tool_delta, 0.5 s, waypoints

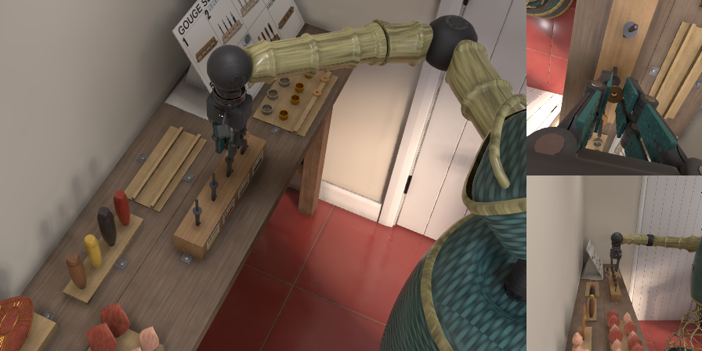R -31 1328 1034, 0 100 0, -90 0 43, 16. Base. Camera 1497, 3 81 58, 100 -3 0

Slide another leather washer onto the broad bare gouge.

R500500512500500500492 B500500500
